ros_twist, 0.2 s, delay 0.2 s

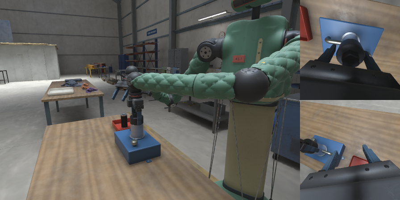R 547 -634 243, 67 7 -74, 10 -99 0, 75. L 613 -414 166, 0 0 -100, 48 88 0, 83. Camera 1231 201 476, -75 -63 -23, -64 77 -2

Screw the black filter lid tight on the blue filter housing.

right_twist: {linear: {x: 0.000, y: 0.000, z: 0.000}, angular: {x: 0.00, y: 0.00, z: 0.00}}
right_gripper: {position: 0.075}
left_twist: {linear: {x: 0.000, y: 0.000, z: 0.000}, angular: {x: 0.00, y: 0.01, z: 0.02}}
left_gripper: {position: 0.043}
